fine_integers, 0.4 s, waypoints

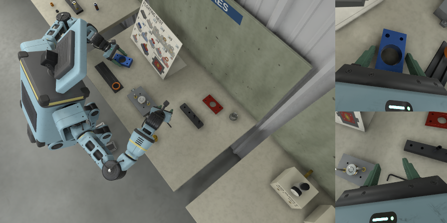R 531 -415 122, 52 39 -76, 59 -81 0, 58. L 490 88 22, 40 -57 -72, -81 -58 1, 80. Base. Camera 314 -874 1390, 16 33 -93, 85 -53 -4
53053,-41457,12248,-26219,-8566,-9660,5794,49010,8845,2248,23391,-11911,9418,7967,0,0,0

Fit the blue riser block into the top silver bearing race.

53050,-41457,12239,-26220,-8566,-9657,5794,49002,8835,2737,23359,-11879,9420,5198,0,0,0
